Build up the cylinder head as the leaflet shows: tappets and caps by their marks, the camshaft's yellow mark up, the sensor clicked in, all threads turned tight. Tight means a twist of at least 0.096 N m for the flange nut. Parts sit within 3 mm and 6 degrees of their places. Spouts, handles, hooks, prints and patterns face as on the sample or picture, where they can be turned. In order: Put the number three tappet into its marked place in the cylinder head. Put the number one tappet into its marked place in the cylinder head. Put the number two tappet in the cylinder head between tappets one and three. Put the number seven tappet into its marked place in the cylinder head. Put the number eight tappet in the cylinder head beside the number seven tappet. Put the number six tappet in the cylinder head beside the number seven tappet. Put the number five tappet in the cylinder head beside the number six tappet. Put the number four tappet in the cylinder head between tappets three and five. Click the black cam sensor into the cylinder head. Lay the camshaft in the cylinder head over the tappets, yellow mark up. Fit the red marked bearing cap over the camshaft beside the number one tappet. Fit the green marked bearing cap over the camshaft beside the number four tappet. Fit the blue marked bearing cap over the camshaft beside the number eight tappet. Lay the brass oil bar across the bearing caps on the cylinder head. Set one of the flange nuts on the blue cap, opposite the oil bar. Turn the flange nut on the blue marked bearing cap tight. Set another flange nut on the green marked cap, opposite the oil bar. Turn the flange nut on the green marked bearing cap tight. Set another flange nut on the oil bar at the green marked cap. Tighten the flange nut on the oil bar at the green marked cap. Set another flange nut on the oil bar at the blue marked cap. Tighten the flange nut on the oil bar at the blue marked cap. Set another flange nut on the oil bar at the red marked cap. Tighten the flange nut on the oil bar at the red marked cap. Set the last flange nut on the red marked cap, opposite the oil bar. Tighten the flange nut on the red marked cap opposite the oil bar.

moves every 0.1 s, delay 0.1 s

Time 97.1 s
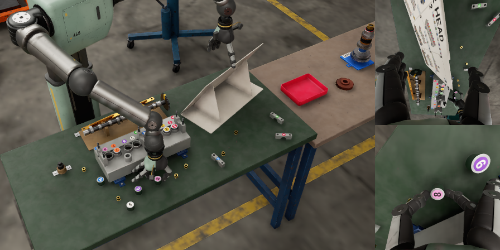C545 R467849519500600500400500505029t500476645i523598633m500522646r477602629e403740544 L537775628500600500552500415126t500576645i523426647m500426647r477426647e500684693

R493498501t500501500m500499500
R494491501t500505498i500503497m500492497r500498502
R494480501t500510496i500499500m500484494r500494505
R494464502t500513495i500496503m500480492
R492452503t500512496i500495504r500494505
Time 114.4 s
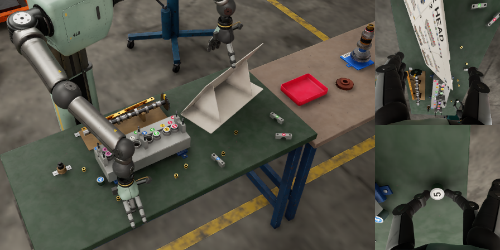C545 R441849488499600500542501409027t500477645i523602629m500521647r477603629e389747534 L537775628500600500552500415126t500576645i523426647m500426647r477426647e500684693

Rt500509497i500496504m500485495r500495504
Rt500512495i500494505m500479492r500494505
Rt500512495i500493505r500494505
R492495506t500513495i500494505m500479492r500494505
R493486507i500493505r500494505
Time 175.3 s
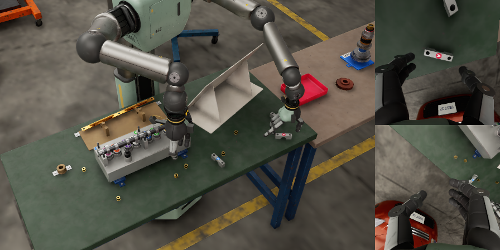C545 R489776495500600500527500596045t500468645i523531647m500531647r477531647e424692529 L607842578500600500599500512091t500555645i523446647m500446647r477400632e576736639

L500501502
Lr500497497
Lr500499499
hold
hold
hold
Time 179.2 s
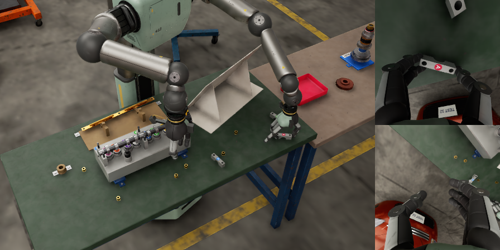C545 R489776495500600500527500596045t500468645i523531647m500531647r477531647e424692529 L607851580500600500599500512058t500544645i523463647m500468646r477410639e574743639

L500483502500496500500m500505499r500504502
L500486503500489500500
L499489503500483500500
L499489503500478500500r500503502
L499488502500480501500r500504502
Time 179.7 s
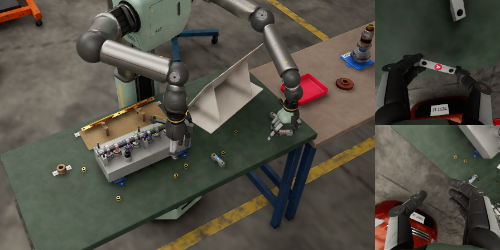C545 R489776495500600500527500596045t500468645i523531647m500531647r477531647e424692529 L607845580500600500597500526057t500544645i523463647m500469646r477415642e577739641

L499487502500489501500
L499489502
hold
Lr500502501
hold
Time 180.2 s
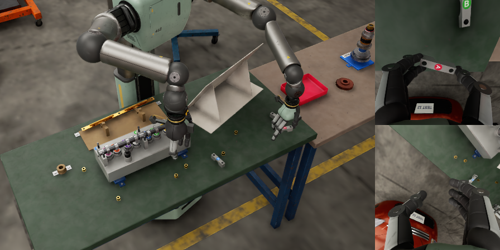C545 R489776495500600500527500596045t500468645i523531647m500531647r477531647e424692529 L607840580500600500590500544057t500544645i523463647m500469646r477419644e578737642

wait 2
B499499500
B493494500
B482484500
B472476500
B470474500
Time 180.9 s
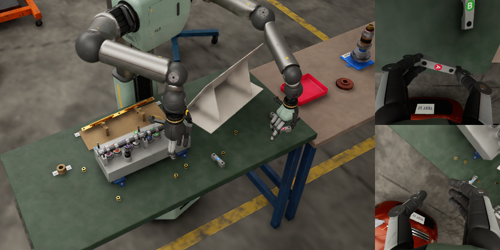C545 R486776496499600500527500596045t500468645i523531647m500531647r477531647e419692529 L604841580499600500590501544057t500544645i523463647m500469646r477421645e574737642

B476479499
B488489499
hold
hold
hold
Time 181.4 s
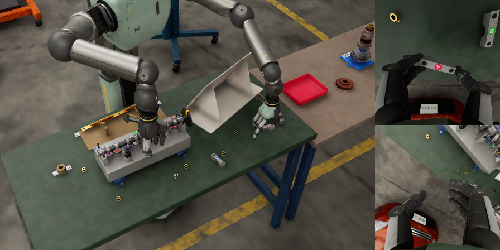C545 R468776496501600500528499596045t500468645i523531647m500531647r477531647e407692530 L587839581500600500590500543057t500544645i523463647m500469646r477421645e559737642

hold
hold
hold
L497498502
hold
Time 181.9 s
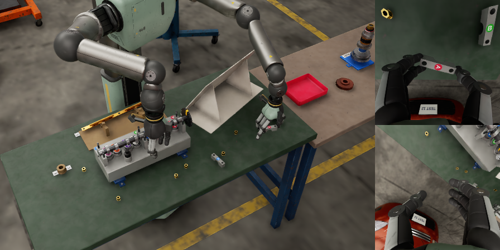C545 R471776497500600500528500596045t500468645i523531647m500531647r477531647e406692530 L589839581500600500590500543057t500544645i523463647m500469646r477421645e561737643

hold
L493495499500501500500
L480487496500502500500
L466478492500506500500
R497498502 L456473488500511500500
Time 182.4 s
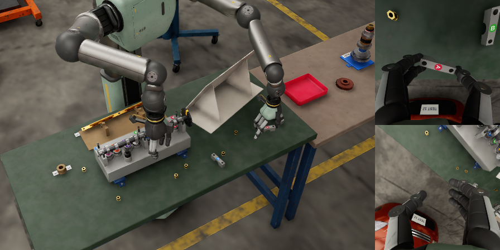C545 R472776496500600501527500596045t500468645i523531647m500531647r477531647e407692530 L586838580500600500591500542057t500544645i523463647m500469646r477421645e562735644

L450470484500516500500
L447469483500520501500
L446467482500523501500e488475483
L447467484500524500500e483469480
L446467484500525500500e480470479
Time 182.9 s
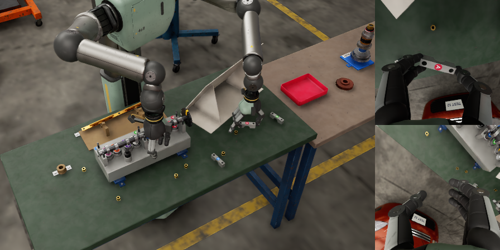C545 R471776496500600501527500596045t500468645i523531647m500531647r477531647e407692530 L560822571500600500599500511057t500544645i523463647m500469646r477421645e560724640

L446467484500526500500
L444468486500526501500
L443471491500526501500e475474481
L441479501500526500500e477474485
L439486512500524500500e482483489
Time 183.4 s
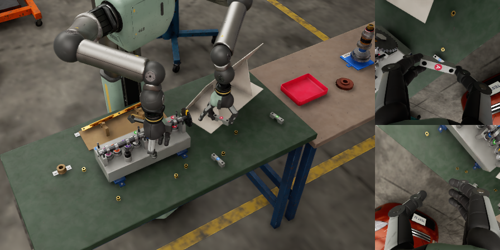C545 R471776496500600501528499596045t500468645i523531647m500531647r477531647e407692530 L529805563500600500593500463057t500544645i523463647m500469646r477421645e549708631

L439494522500522501500e488491493
L442500528500520501500
L446506529500517500500
L453511526500513500500
L468513517500508501500
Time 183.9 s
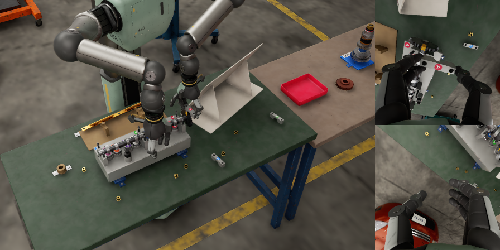C545 R471776496500600500528500596045t500468645i523531647m500531647r477531647e407691530 L498803574500600500571500429057t500544645i523463647m500469646r477421645e542703626

L484513509500504501500
L495509505
L499504503
hold
hold
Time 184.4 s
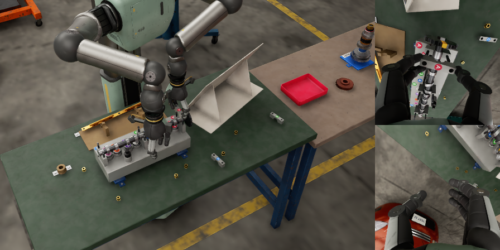C545 R471776496500600501528500596045t500468645i523531647m500531647r477531647e407692530 L489809578500600500565500424057t500544645i523463647m500469646r477421645e539706624

hold
hold
hold
hold
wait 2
L500500501
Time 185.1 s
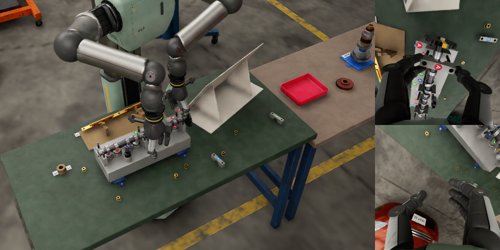C545 R471776496500600500528500596045t500468645i523531647m500531647r477531647e407692530 L489809578499600500565500424057t500544645i523463647m500469646r477421645e539706624

hold
hold
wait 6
L501499503500497499500
L502500505501495499500
L501502505
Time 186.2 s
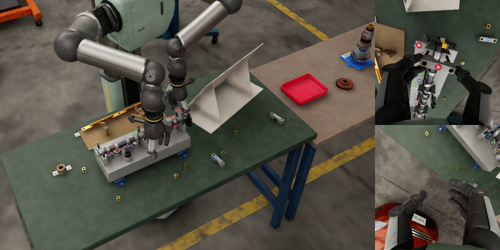C545 R471776496500600500528500596045t500468645i523531647m500531647r477531647e407692530 L489809578500600500566500425057t500544645i523463647m500469646r477421645e539707623

L500503503500499500500
L500505502
L500508502
L500509501
L500509501
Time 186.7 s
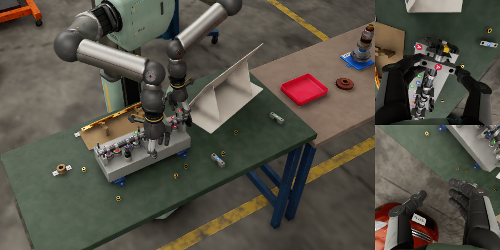C545 R471776496500600500528500596045t500468645i523531647m500531647r477531647e407692530 L489812579500600501568500427057t500544645i523463647m500469646r477421645e539709623

L500510502
L500510502
L500509502
L500508501
L500505502
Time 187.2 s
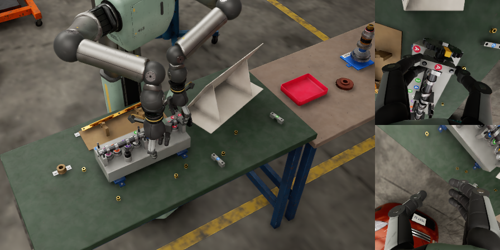C545 R471776496500600500528500596045t500468645i523531647m500531647r477531647e407692530 L489817579500600501568500427057t500544645i523464647m500469646r477421645e539712622

hold
hold
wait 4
L500500501t500495500i500504500m500503500
Lt500501500i500501500m500501500
Li500499500m500499500
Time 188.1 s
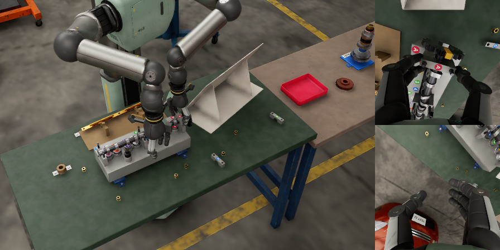C545 R471776496500600500528500596045t500468645i523531647m500531647r477531647e407692530 L489819579500600501568500427058t500544645i523463647m500468646r477421645e539714622

L500499502t500501500
Lt500501500i500499500m500499500
Lt500501500i500499500m500498500
Lt500505500i500495500m500494500r500498499
Lt500508500i500489500m500486500r500488493
Lt500510500i500487500m500481500r500486492
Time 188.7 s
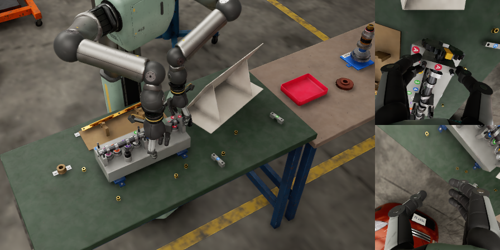C545 R471776496500600500528500596045t500468645i523531647m500531647r477531647e407692530 L489819579500600500568500427066t500548645i523459647m500464647r477420644e539714622

Lt500510500i500488500m500484500r500487492
Lr500488491
Lt500503500r500491492
Lt500500499r500492494
Lt500498500
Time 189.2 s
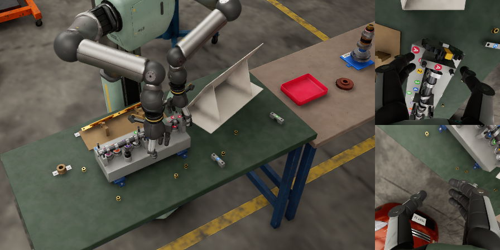C545 R471776496500600500527500596045t500468645i523531647m500531647r477531647e407692530 L489819579500600500568500427093t500558645i523446647m500446647r477401632e539714622

hold
Lt500499500i500500499
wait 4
L501490501
L504480501500499500500e500484503
L512473499500495500500e506481508
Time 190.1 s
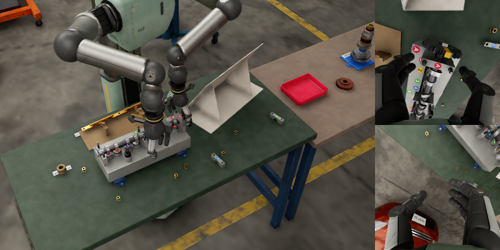C545 R471776496500600501528500596045t500468645i523531647m500531647r477531647e407692530 L490816579500600501568500427092t500556645i523446646m500446647r477398629e539713622

L523471496500489500500
L539474493500480500500
L553479491500471500500
L561486493500464500500
L563493496500459500500e519493520
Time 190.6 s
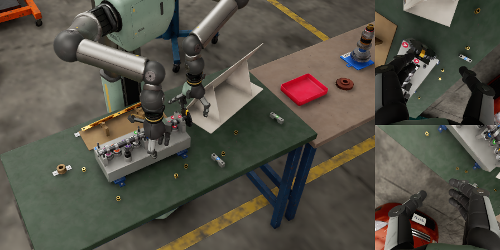C545 R471776496500600500527500596045t500468645i523531647m500531647r477531647e407692530 L509804575500600501590500456092t500556645i523446646m500446647r477398629e547705630

L562500504500456500500e519496521
L560504510499454499500e523508523
L555510516500453499500e524516524
L552513519500453500500e522517524
L551515522500453500500e520515525
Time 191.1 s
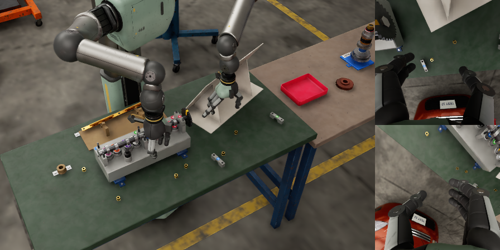C545 R471776496500600500528500596045t500468645i523531647m500531647r477531647e407692530 L541806578500600501592500540092t500556645i523446646m500446647r477398629e560707643

L547516524500454500500e516510523
L545517525500453499500e515510524
L544518526500453499500e515515525
L546519528500453500500
L548519529499453500500
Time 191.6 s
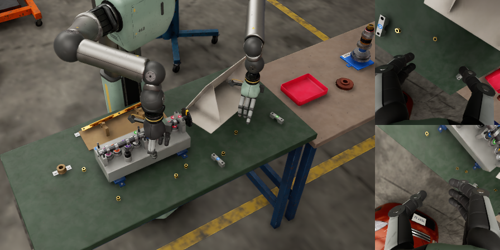C545 R471776496500600500527499596045t500468645i523531647m500531647r477531647e407692530 L567816591500600501526499597092t500556645i523446646m500446647r477398629e570714657

L548520530499454500500
L551522531500455499500
L551523531500458499500e505517514
L549524529500462499500
L542527526499468500500
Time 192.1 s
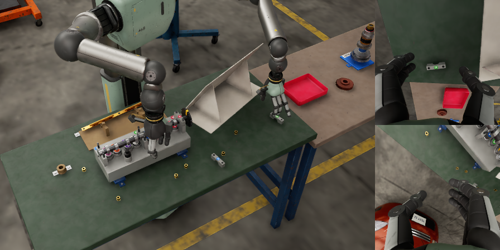C545 R472776496500600500527500596045t500468645i523531647m500531647r477531647e407692530 L595828606500600500445500584092t500556645i523446646m500446647r477398629e575725670

L532529519499476500500
L518525512500486499500
L507519505500494499500
L501510501
L499503501
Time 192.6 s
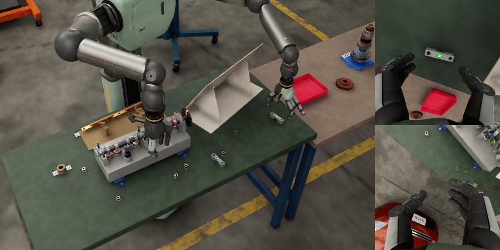C545 R472776496500600500527500596045t500468645i523531647m500531647r477531647e407692530 L607842613500600500422499562092t500556645i523446646m500446647r477398629e575735671

L499500501
hold
hold
hold
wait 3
L498498500
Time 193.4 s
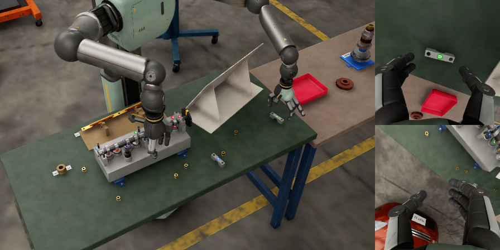C545 R471776496500600500527500596045t500468645i523531647m500531647r477531647e407692530 L607842613500600500422500562092t500556645i523446646m500446647r477398629e575736671

hold
L498499500
hold
hold
L497508501
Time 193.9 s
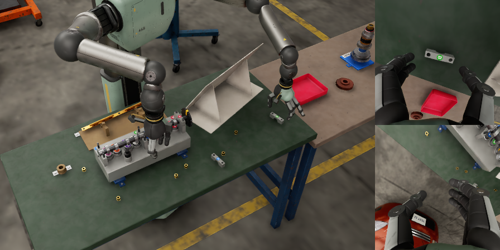C545 R471776496500600500527500596045t500468645i523531647m500531647r477531647e407692530 L607842613500600500422500562092t500556645i523446646m500446647r477398629e575736671

L496517501
L496521501
L498518500
L498512500
L499503501
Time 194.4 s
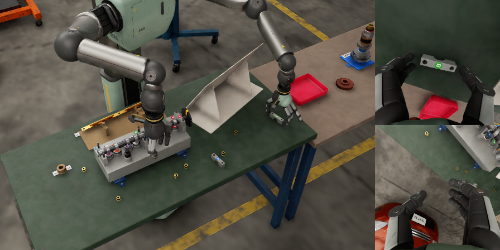C545 R471776496500600500528500596045t500468645i523531647m500531647r477531647e407692530 L606851612500600500422500562092t500556645i523446646m500446647r477398629e573741668

hold
hold
Lt500497500i500504500m500503500
Lt500493500i500508500m500507500
Lt500490500i500511500m500510500
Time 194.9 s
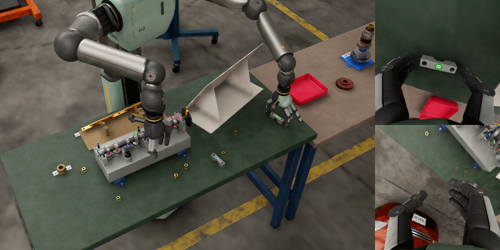C545 R471776496500600500528500596045t500468645i523531647m500531647r477531647e407692530 L606851612500600500422500562090t500555645i523448646m500447647r477398629e573742668

Lt500490500i500512500m500511500
Lt500492500i500512500m500512500
Lt500494500i500512500m500512500
Lt500494500i500506500m500511500
Lt500503500i500501500m500499500
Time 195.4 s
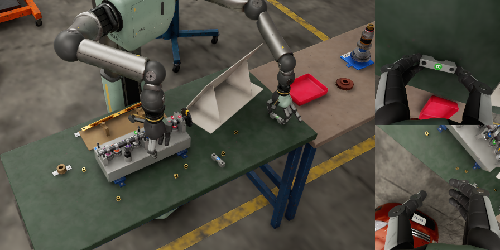C545 R471776496500600500527500596045t500468645i523531647m500531647r477531647e407692530 L606851612500600500422500562063t500545645i523462646m500464647r477398629e573741668

Lt500499500i500502500m500499500r500503503
Lt500496500i500506500m500501500r500506505
Lm500503499r500506505
Lt500491499i500509499m500507499r500506505
Lt500490499i500510499m500506499r500506505
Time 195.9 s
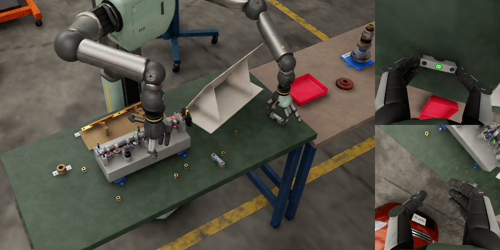C545 R471776496500600500527500596045t500468645i523531647m500531647r477531647e407692530 L606851612500600500422500562061t500545645i523463647m500466646r477403634e573741668

Lr500506505
Li500511499r500506504
L499495501
L499488501r500503502
L499484502500497500500r500504502
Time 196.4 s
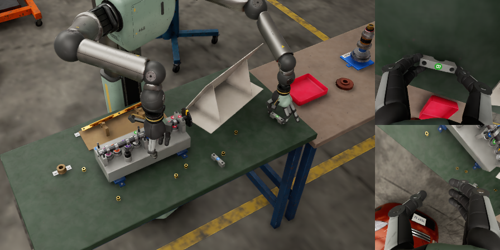C545 R471776496500600500528500596045t500468645i523531647m500531647r477531647e407692530 L606850612500600500422500562058t500544645i523463647m500468646r477411640e573741668

L499485502500492500500e501492501
L499487501500488500500e500493499
L499489501500484500500r500504502
L499488501500485500500r500505502
L499487501
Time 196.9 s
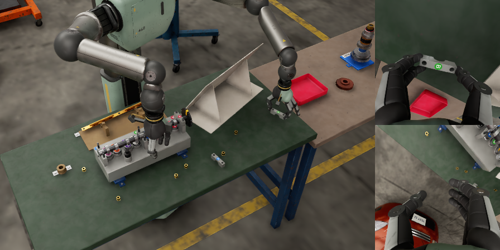C545 R471776496500600500528500596045t500468645i523531647m500531647r477531647e407692530 L606843613500600500411500545058t500544645i523463647m500468646r477416642e575737671

L499489501500498500500r500504502
Lr500503502
hold
hold
hold
B499499500
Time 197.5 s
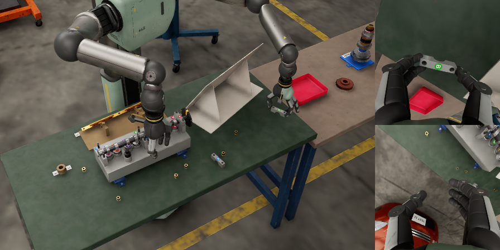C545 R471776496500600500528500596045t500468645i523531647m500531647r477531647e407692530 L606840612500600500409500542058t500544645i523463647m500468646r477422645e575736672

B497492499
B493480499
B489466500
B486455500
B483447499
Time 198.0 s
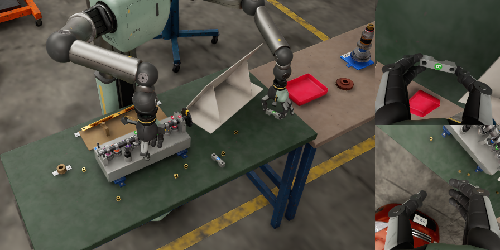C545 R463776492499600500527500596045t500468645i523531647m500531647r477531647e399692527 L597841608500600500409500542058t500544645i523463647m500468646r477422645e568736669

B482444499
B482445500
B484452500
B487460500
B491472499
